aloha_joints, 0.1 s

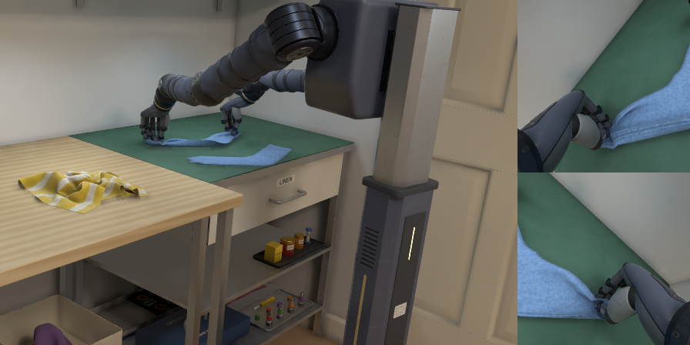R joints 59 5 -21 22 32 -44 -18, 761 -192 814, 1 0 -100, 96 27 1, 1, tips 15 29 123, 21 44 123, 4 46 123, -12 47 121, -28 49 109. L joints 55 2 -36 34 24 -47 10, 745 109 813, 1 0 -100, -98 18 -1, 0, tips 15 -37 121, 21 -43 123, 5 -43 123, -12 -47 122, -28 -49 109. Torso joints 732. Base. Camera -978 1244 1336, 71 -65 -28, -65 -75 9
[0.964, 0.035, -0.633, 0.591, 0.417, -0.815, 0.175, 0.00, 0.015, -0.037, 0.121, 0.021, -0.043, 0.123, 0.005, -0.043, 0.123, -0.012, -0.047, 0.122, -0.028, -0.049, 0.109, 1.035, 0.085, -0.372, 0.385, 0.558, -0.761, -0.312, 0.01, 0.015, 0.029, 0.123, 0.021, 0.044, 0.123, 0.004, 0.046, 0.123, -0.012, 0.047, 0.121, -0.028, 0.049, 0.109, 0.732, 0.000, 0.000, 0.000]

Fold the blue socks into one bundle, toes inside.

[0.970, 0.028, -0.632, 0.566, 0.420, -0.799, 0.168, 0.00, 0.020, -0.063, 0.109, 0.018, -0.028, 0.115, 0.005, -0.036, 0.119, -0.012, -0.047, 0.122, -0.028, -0.049, 0.109, 1.054, 0.073, -0.365, 0.325, 0.571, -0.729, -0.341, 0.00, 0.019, 0.065, 0.108, 0.018, 0.027, 0.114, 0.005, 0.037, 0.119, -0.012, 0.048, 0.122, -0.028, 0.049, 0.109, 0.732, 0.000, 0.000, 0.000]
